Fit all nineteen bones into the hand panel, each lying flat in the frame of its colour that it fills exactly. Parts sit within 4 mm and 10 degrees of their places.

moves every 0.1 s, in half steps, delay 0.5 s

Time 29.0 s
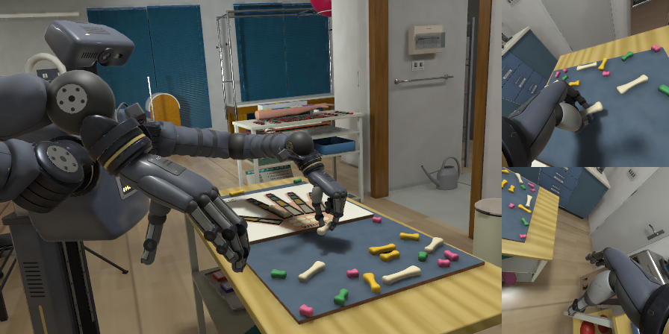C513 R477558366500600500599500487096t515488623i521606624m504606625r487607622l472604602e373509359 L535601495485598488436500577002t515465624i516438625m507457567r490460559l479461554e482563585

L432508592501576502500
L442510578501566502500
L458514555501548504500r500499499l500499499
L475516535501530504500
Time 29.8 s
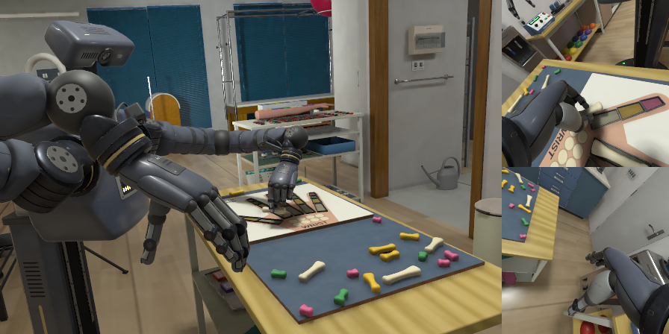C513 R477558366500600500599500487096t515488623i521606624m504606625r487607622l472604602e373509359 L507602535483598508542500591003t515464624i516438625m507455563r490458557l478459551e468562601

hold
hold
hold
L501510502e502496499
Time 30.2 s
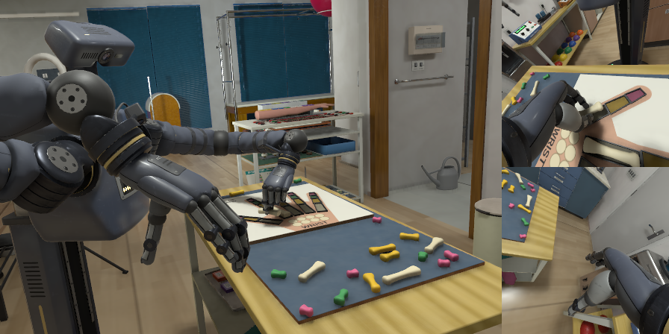C513 R477558366500600500599500487096t515488623i521606624m504606625r487607622l472604602e373509359 L505605538483598509547500588003t515464624i516438625m507455563r490457556l478458551e468563601

L501520504
L501522504
L501520502
L500512500
L500506500
L500504500
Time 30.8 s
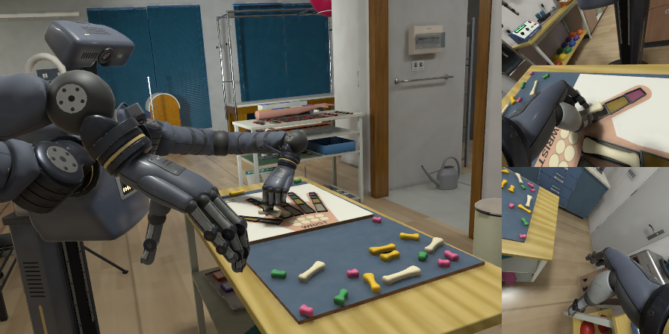C513 R477558366500600500599500487096t515488623i521606624m504606625r487607622l472604602e373509359 L506606538483598509547500588003t515464624i516438625m507455563r490457556l478458551e468562601

hold
hold
hold
hold
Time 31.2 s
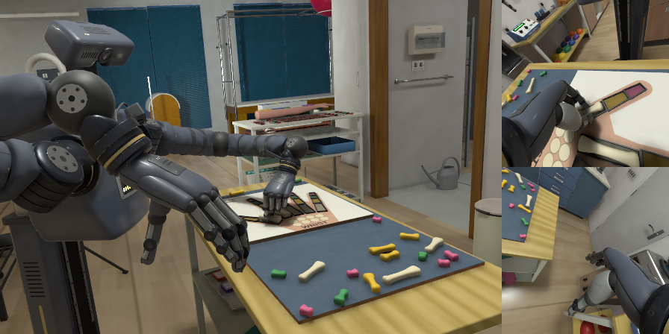C513 R477558366500600500599500487096t515488623i521606624m504606625r487607622l472604602e373509359 L506610538483598509547500588003t515464624i516438625m507455563r490457556l478458551e467563601

L499498498t501495499i501505499
Lt500499500i500501500
L500496500t500501500i500498500
Lt500503500i500497500
L500492500t500504500i500496500
L500486500t500510500i500493500m500501503r500501502l500501501
L500478500i499495500m500501506r500503503l501503503
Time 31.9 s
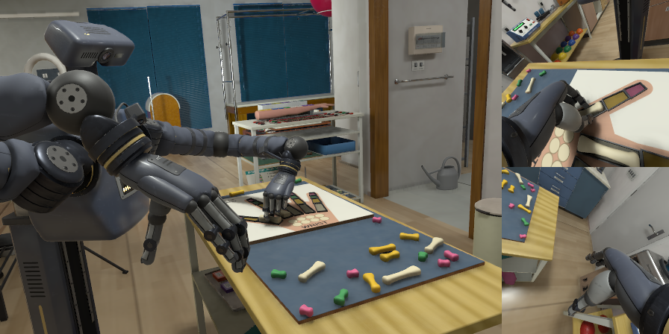C513 R477558366500600500599500487096t515488623i521606624m504606625r487607622l472604602e373509359 L506610538483598509547500588004t515465624i516437625m507455563r490457556l478458551e467564601

L499472498t500507500m499500507r500502506l500501504
L500472487m499500506r500501504l500501503
L502476472499502498500m500500505r500500503l501501505
L504482446496504495500m500500502r500500502
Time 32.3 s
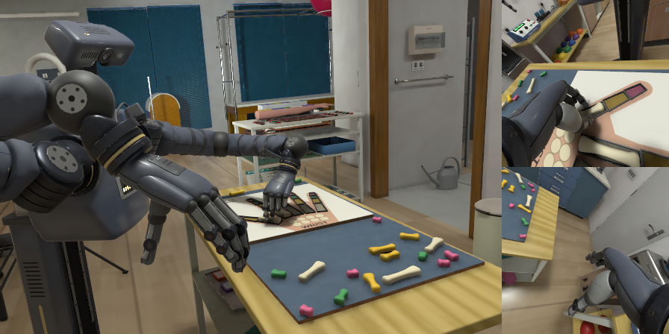C513 R477558366500600500599500487096t515488623i521606624m504606625r487607622l472604602e373509359 L506608538483598509547500588011t515470624i516432625m507456563r490458556l478458551e468563601

L508488422496504493500m500500502r500500502l501500504
L511494400495506491500m500500502r500500502l500500502e547508450
L512496388495506491500r500500502e553506440
L510498382495506489500r500500502
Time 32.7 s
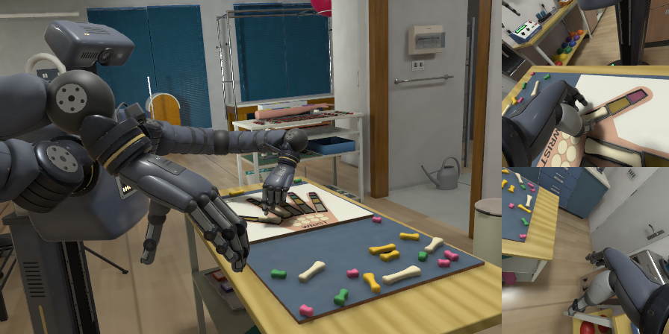C513 R477558366500600500599500487096t515488623i521606624m504606625r487607622l472604602e373509359 L506603535483598509548500588019t515477624i515429625m506457571r490460562l478460556e469562600

L510500382493506490500
L510498384493506490500
L511500386493506490500
L510500384493506490500e537502415
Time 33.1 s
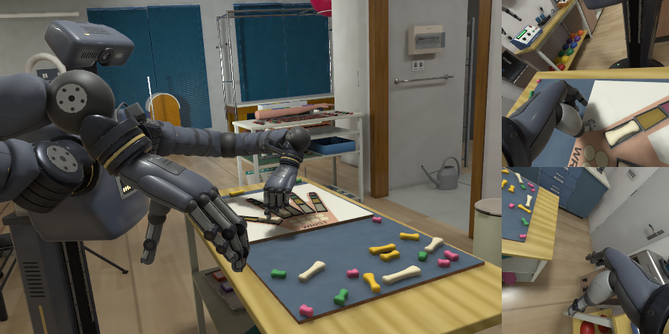C513 R477558366500600500599500487096t515488623i521606624m504606625r487607622l472604602e373509359 L508601514490599506551500586019t515477624i515429625m506457574r490460564l479461559e479564589

L510500384493506490500e534496412
L512498383493506490500e528496408
L511500386493506490500e521498406
L511500386493506490500e516492403
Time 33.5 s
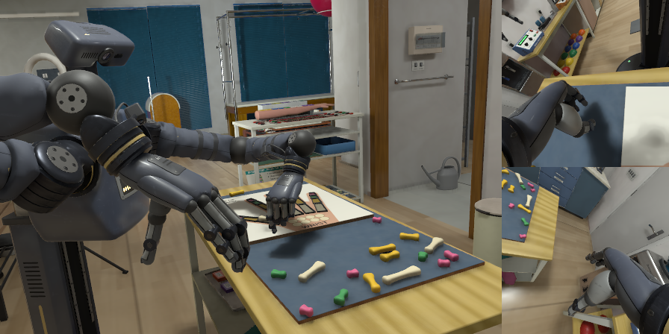C513 R477558366500600500599500487096t515488623i521606624m504606625r487607622l472604602e373509359 L510601488497600502556500583019t515477624i515429625m507457574r490460566l479461559e489567571

L511500386493506490500
L512502383493506490500
L511506386491506490500
L510514396491506490500e491484409
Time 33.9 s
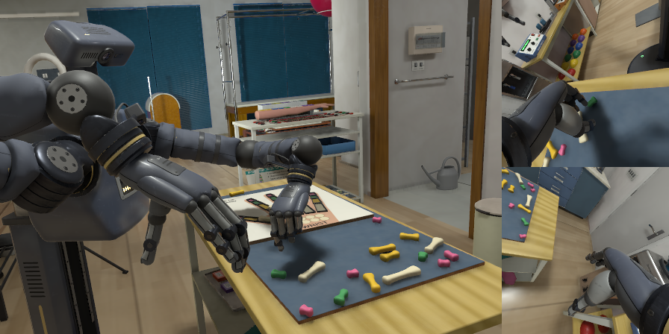C513 R477558366500600500599500487096t515488623i521606624m504606625r487607622l472604602e373509359 L513601462504600497559500580019t515477624i515429625m507457574r490460566l479461559e495566550

L509520414493504492500e491470423
L507528439496502493500e491476444
L506532465496502495500e492488467
L504524486e496496487
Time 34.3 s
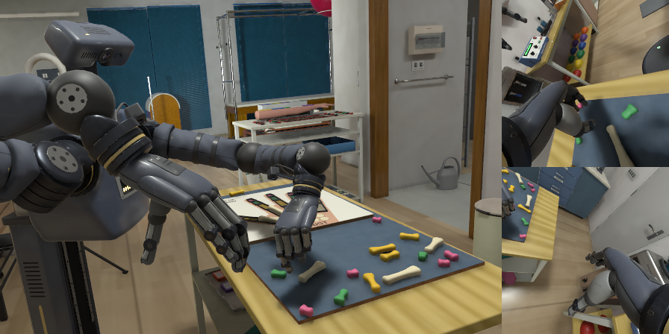C513 R477558366500600500599500487096t515488623i521606624m504606625r487607622l472604602e373509359 L515602436510599491563500577019t515477624i515429625m507457574r490460566l479461559e495564527

L503512497e499500496
Le501498502
hold
hold
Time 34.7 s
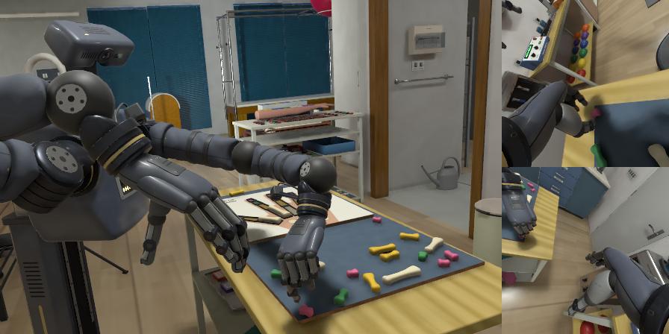C513 R476558366500600500599500487096t515488623i521606624m504606625r487607622l472604602e373509359 L516607421515598488565499576019t515477624i515429625m507457574r490460566l479461559e493559513

hold
hold
L499514502t500495500i500505500
L499524502498498501500
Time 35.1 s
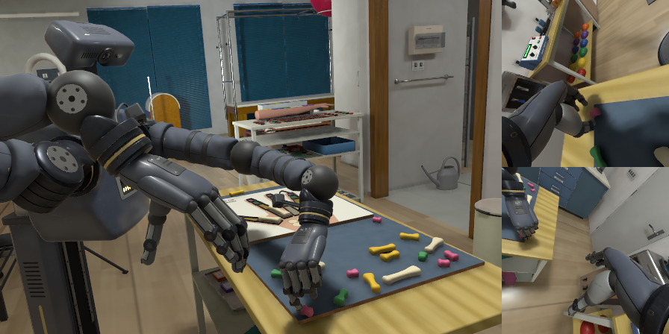C513 R477558366500600500599500487096t515488623i521606624m504606625r487607622l472604602e373509359 L516609420515598487565500576019t515477624i515429625m507457574r490460566l479461559e493559513

L499524502t500495500i500505500
L500516500t500496500i500505500
Lt500496500i500505500
Lt500496500i501505500
Lt500496500i501506500
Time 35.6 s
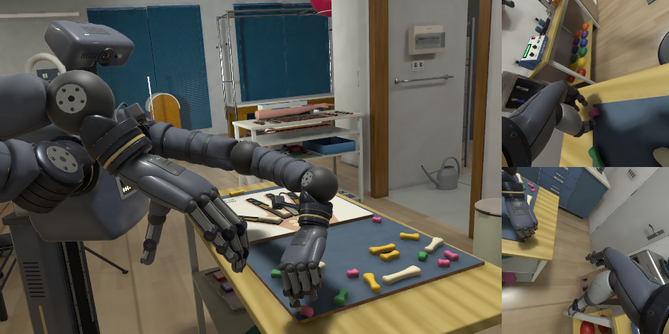C513 R477558366500600500599500487096t515488623i521606624m504606625r487607622l472604602e373509359 L516612421515598487565500576014t515474624i515432625m507457574r490460566l479461559e493560513

Lt500496500i501505500
Lt500498500i500504500
L501498502t500496498i500504498
L501486502t501492497i501508497m500500497r500499498l500499498
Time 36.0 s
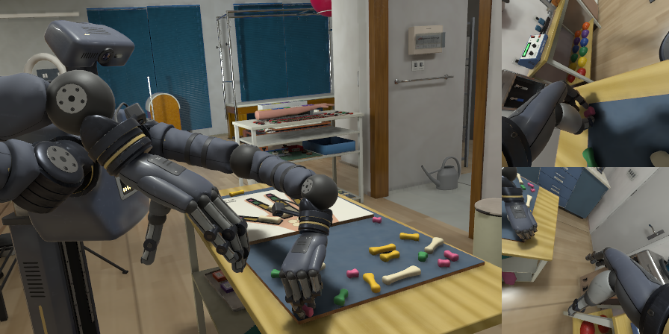C513 R477558366500600500599500487096t515488623i521606624m504606625r487607622l472604602e373509359 L516614420515598487565500576007t515469624i515438626m507457574r490460566l479461559e492562513

L500472500t501488496i502511496r500500497l501500497
L500454500m500500497l501499497
L500444500m500500497r500500497l501499497e509458503
L498448501m500500497r500500497e510450505
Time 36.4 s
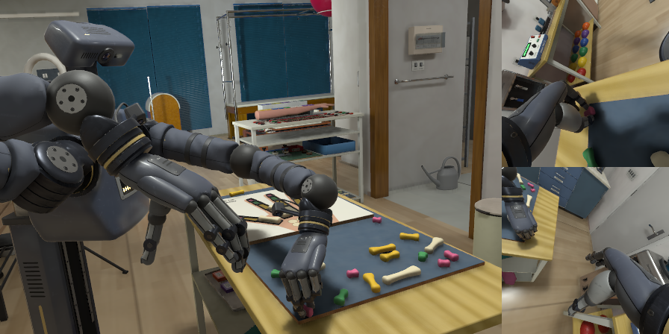C513 R477558366500600500599500487096t515488623i521606624m504606625r487607622l472604602e373509359 L516613421515598487565500576004t515468625i516441626m507457574r490460566l479461559e492562513

L498460501m500500497l500500498
L500480500m500500497r500500497l500500498
L500494500
Lm500500497r500499497l500499498
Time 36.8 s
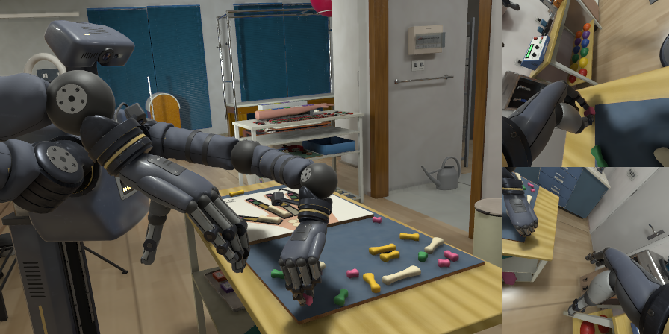C513 R477558366500600500599500487096t515488623i521606624m504606625r487607622l472604602e373509359 L516604421515598487565500576003t515467624i516442625m507456570r490460562l479460556e494556514

hold
Lm500500497l500499498
Lm500499498r500499499 B500500508
B500500522
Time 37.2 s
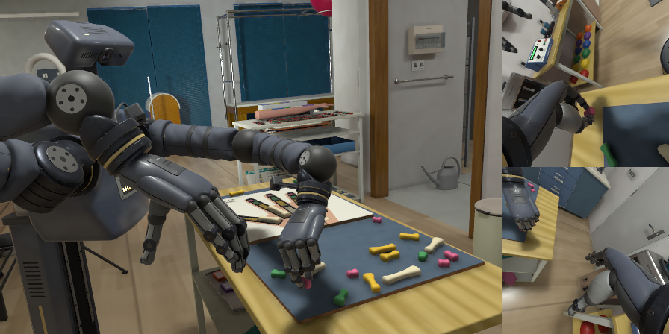C513 R477558366500600500599500487096t515488623i521606624m504606625r487607622l472604602e373509359 L516599421515598487565500576003t515467624i516442625m507456567r490460559l479460553e495552514

L501500504 B500500538
R504498505 L504500505r499499499 B500500551
B500500561
L501500502 B500500567
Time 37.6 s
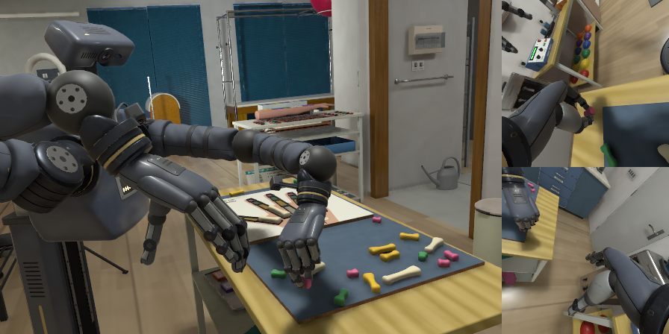C513 R477558366500600500599500488096t515488623i521606624m504606625r487607622l472604602e374509358 L517599421515598487564500577003t515467624i516442625m507456564r490459557l478459551e494552515

B500500570
R501500502 L498500501500498500500 B500500569
B500500565
B500500557
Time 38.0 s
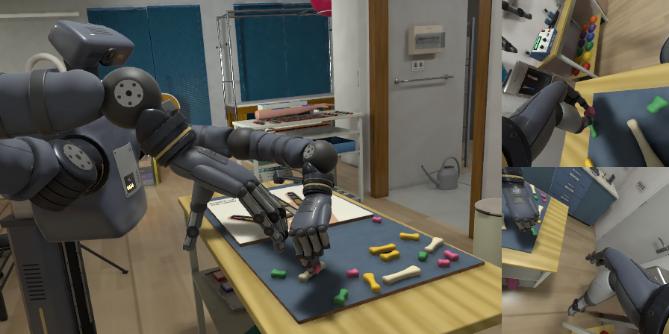C513 R494558380500600500600500502096t515488623i521606624m504606625r487607622l472604602e393509357 L525599441517598489552500585003t515467624i516442625m507455563r490458556l478458551e489552530

B500500546
R497500497 B500500532
B500500517
R499498496 L499498496500502500500
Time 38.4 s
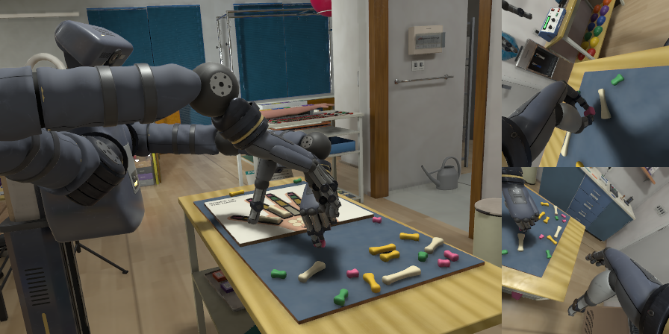C513 R514558404500600500597500523096t515488623i521606624m504606625r487607622l472604602e420509360 L532599470519598493532501595003t515467624i516442625m507455563r490458556l478458551e478552550

R499498496
hold
hold
hold
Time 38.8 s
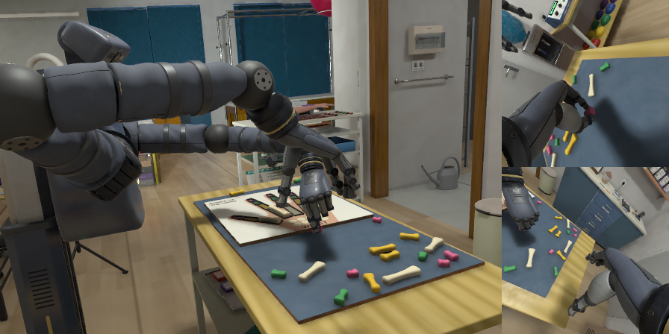C513 R522558418500600500594500533096t515488623i521606624m504606625r487607622l472604602e433509364 L532599485519598495522501597003t515467624i516442625m507455563r490458556l478458551e470552559

L500500513500494500500
L498500528500486500500
L496502556500474500500
L496504581500462500500
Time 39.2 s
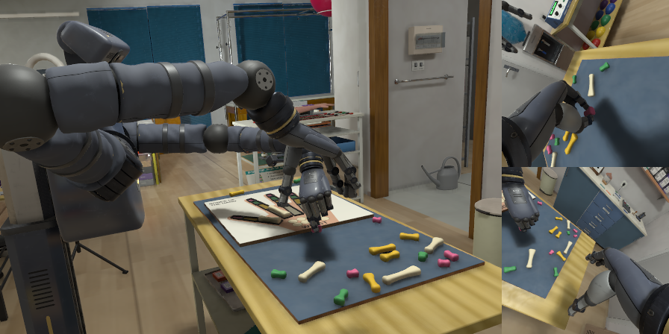C513 R522557417500600500594500533096t515488623i521606624m504606625r487607622l472604602e433509364 L532599484519598495523501597003t515467624i516442625m507455563r490458556l478458551e470552558

L494504602500450500500e461484606
L492504611500444500500e453474606
L493502615500444500500e450472595
L493504615500444500500
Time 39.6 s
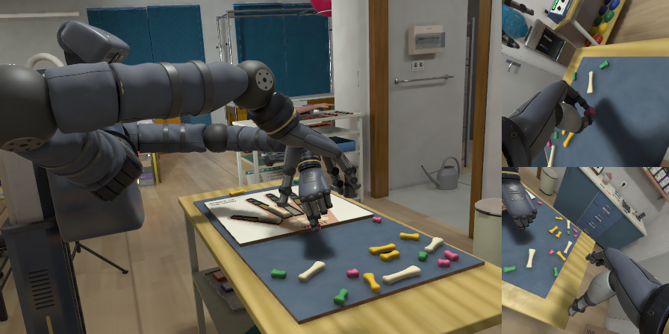C513 R522558417500600500594500533096t515488623i521606624m504606625r487607622l472604602e433509364 L532599490520598497512500599003t515467624i516442625m507455563r490458556l478458551e469552566

L493502615501442502500
L494502617501442502500
L496500616500442500500
L495500614500442500500e451478546
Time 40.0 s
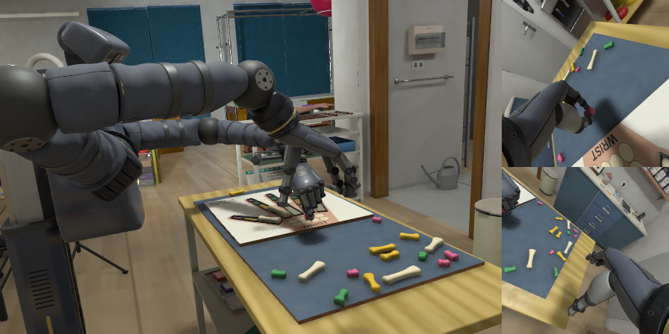C513 R522558417500600500594500533096t515488623i521606624m504606625r487607622l472604602e433509364 L531600515520598505472500596003t515467624i516442625m507455563r490458556l478458551e459547589

L493500615501442502500
L494500617500442500500
L496500616500442500500
L496500616501442502500e467496523
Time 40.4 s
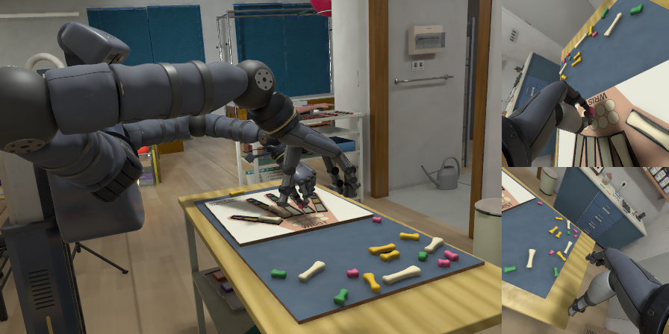C513 R522557417500600500594500533096t515488623i521606624m504606625r487607622l472604602e433509364 L530601541515598513434500575003t515467624i516442625m507455563r490458556l478458551e447543604

L496500616501442502500e474492516
L495502614502444499500e474498516
L496504604502448499500e481504512
Re500498500 L496510589500456500500e491502505
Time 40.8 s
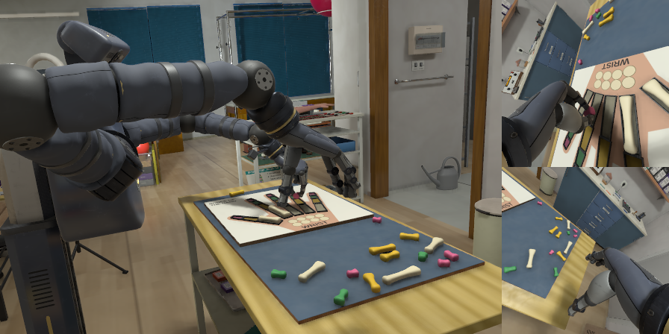C513 R522558417500600500594500533096t515488623i521606624m504606625r487607622l472604602e433509364 L529601567508598518408501539003t515467624i516442625m507455563r490458556l478458551e437541612

L497516564501470502500
L499514538501482502500t502490497r500499500
L501510516502492499500
L499510502502498499500
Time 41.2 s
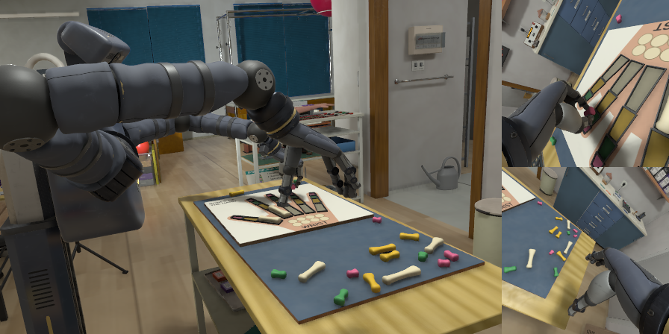C513 R522557417500600500594500533096t515488623i521606624m504606625r487607622l472604602e433508364 L528601592500598520400500498003t515467624i516442625m507455563r490458556l478458551e432540616

hold
hold
L502500499500500500500
hold
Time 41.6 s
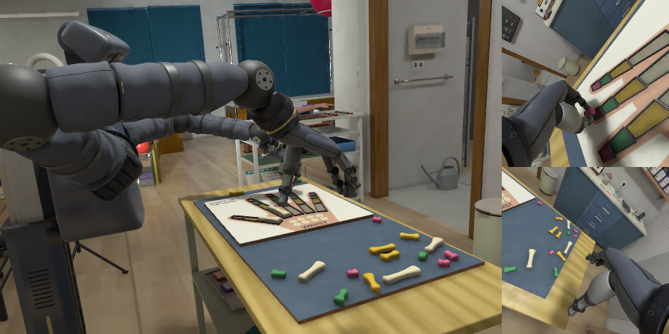C513 R522557417500600500594500533096t515488623i521606624m504606625r487607622l472604602e433509364 L528604602496598519402500481003t516467624i516442625m507455563r490457556l478458551e431541616

hold
hold
L500510500
L501520502
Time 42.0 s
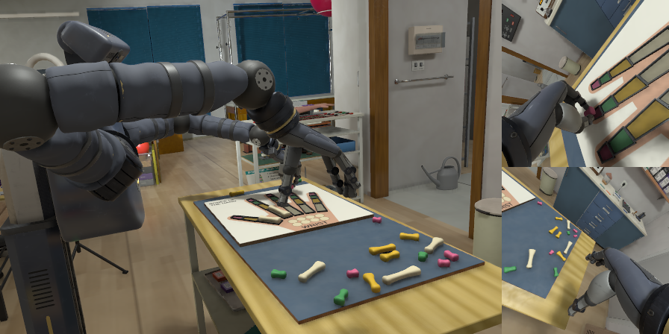C513 R522557417500600500594500533096t515488623i521606624m504606625r487607622l472604602e433509364 L528605602496598520402500481003t516467624i516442625m507455563r490457556l478458551e431542616

L501522502
L500516500
L500512500
L500508500
hold
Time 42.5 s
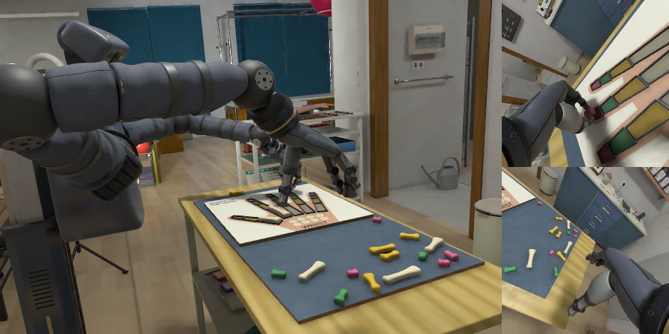C513 R522557417500600500594500533096t515488623i521606624m504606625r487607622l472604602e433509364 L528606602496598520402500481003t516467624i516442625m507455563r490457556l478458551e432543616

hold
hold
hold
hold
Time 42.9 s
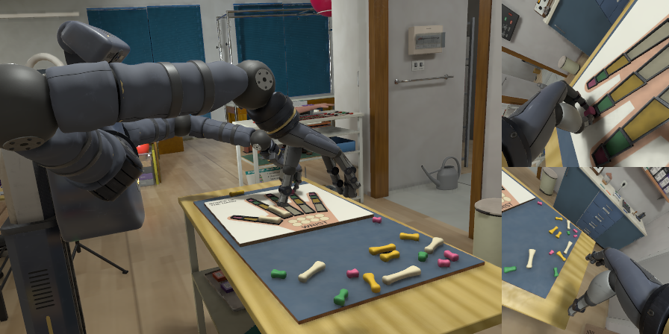C513 R522557417500600500594500533096t515488623i521606624m504606625r487607622l472604602e433509364 L528610602496598520402500481003t516467624i516442625m507455563r490457556l478458551e432544616

Lt501495499i501505498
L498498501t501500500i500501500
Lt500502500i500498500
L500496500t500503500i500497500
L500492500t500503500i500496500
L500486500t499507500i499491500m500500502r500501502l500501501
L500478500t499507500i499491500m500501505r500500504l501503503
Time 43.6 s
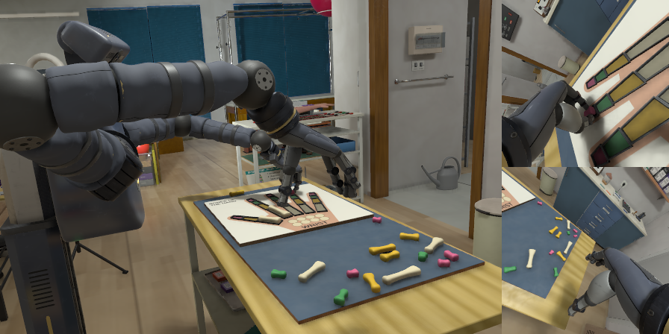C513 R522557417500600500594500533096t515488623i521606624m504606625r487607622l472604602e433509364 L528610602496598520402500481004t516467624i516441625m507455563r490457556l478458551e432544616

L498470501m500500506r500502506l501502505
L487472506498508499500m500500506r500501503l500501503
L472478511496520499500m499500506r500500502l500500502
L446484523494538500500r500500502l500500502e428490532
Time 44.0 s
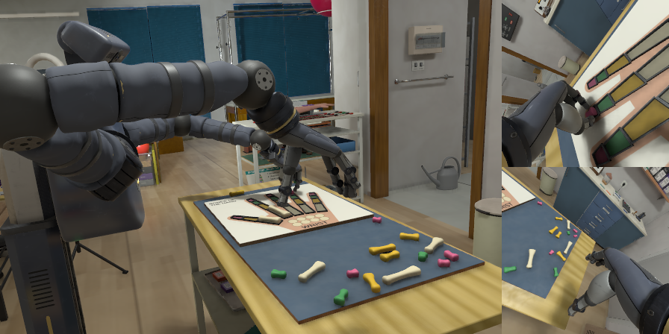C513 R522557417500600500594500533096t515488623i521606624m504606625r487607622l472604602e433509364 L528608602496598520402500481011t516471624i516436626m507455564r490457557l478459551e432544616

Re501496502 L422488532492552500500e403492538
L411494538490558501500m500500501r500500502
L413498537489560504500m500500501r500500502l501500502
L415498537489562504500
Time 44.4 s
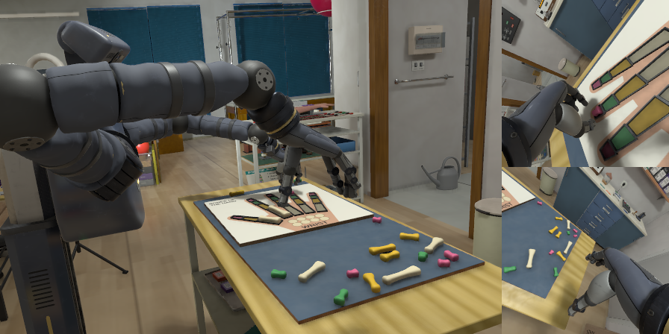C513 R522558417500600500594500533096t515488623i521606624m504606625r487607622l472604602e433509364 L525603603498598518401500488019t515477624i515429625m507456571r490459561l478461555e427542619

L413502537489564505500
L409506538489566505500r500501501l500500501e453524504
L411510536489564505500
L414518535492562507500
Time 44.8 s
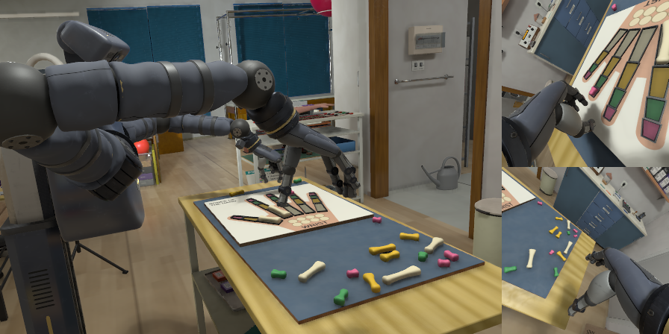C513 R522557417500600500594500533096t515488623i521606624m504606625r487607622l472604602e433508364 L507601610503599512405499530019t515477624i515429625m506456574r490458564l478461558e406542626

L433526527494548506500
L457534517495532506500
L480528508499516504500
L492516502
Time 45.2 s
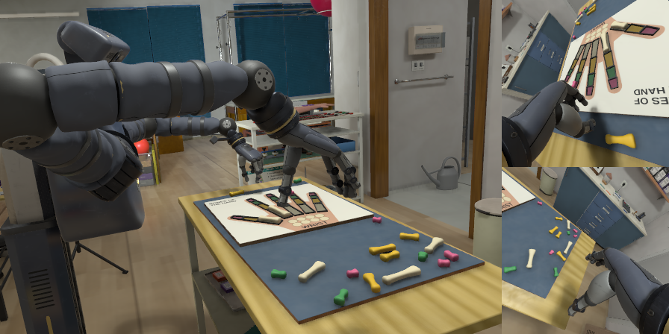C513 R522557417500600500594500533096t515488623i521606624m504606625r487607622l472604602e433509364 L488602618503600503429500571019t515477624i515429625m506456574r490459566l479461559e394546627

L498508501
hold
hold
hold
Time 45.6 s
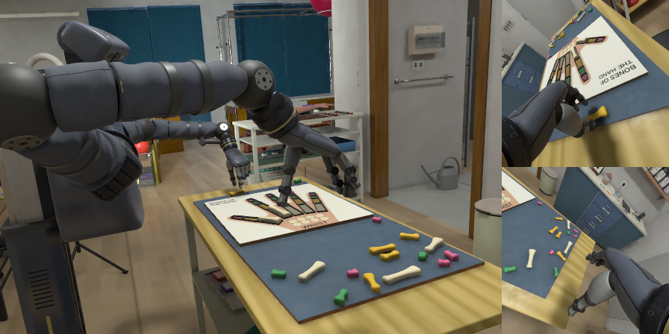C513 R522557417500600500594500533096t515488623i521606624m504606625r487607622l472604602e433509364 L478608623501600500450501587019t515477624i515429625m506456574r490459566l479461559e394548627

hold
L502512499500502500500t500496500i500505500
L502522499500504500500
L502522499t500496500i500505500
L501516502t500496500i500505500
Li500505500
